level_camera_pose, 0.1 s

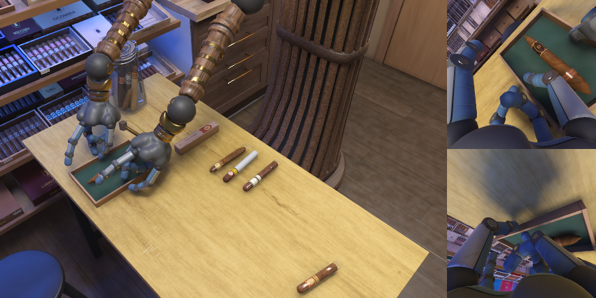R -409 921 898, -11 91 -41, 77 -18 -61, 16, tips 0 -23 179, -26 0 113, -1 13 180, -109 0 179. L -292 920 781, -61 73 -30, -60 -18 78, 25, tips 0 19 179, 110 0 179, 0 -25 179, 26 0 113. Camera 1703, 0 71 70, 100 0 0
R398730474489591459577482439016t500500500i500500500m500500500r500500500 L427730445439573470440482578025t500500500i500500500m500500500r500500500

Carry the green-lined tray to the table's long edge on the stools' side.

R398722475489591460577482439021m501506501 L427722446439573470440482578025r500500501
